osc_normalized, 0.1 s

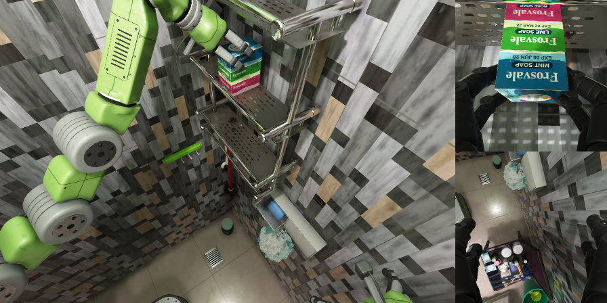R 673 -206 1382, 28 24 -93, 94 -25 23, 126, tips 18 -74 147, 18 74 147, -18 74 147, -18 -74 147. L 757 334 1591, 69 0 -72, 0 100 0, 58, tips 19 37 146, 18 -37 146, -18 -37 146, -18 37 146. Camera 465 -111 1892, 29 52 -80, 85 -53 -3

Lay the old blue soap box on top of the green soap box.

[0.000, -0.002, 0.000, 0.000, 0.000, 0.000, -1.00, 0.000, 0.000, 0.000, 0.000, 0.000, 0.000, 0.000, 0.000, 0.000, 0.000, 0.000, 0.000, 0.002, -0.002, 0.000, 0.000, 0.000, 0.000, 0.31, 0.000, 0.000, 0.000, 0.000, 0.000, 0.000, 0.000, 0.000, 0.000, 0.000, 0.000, 0.000]
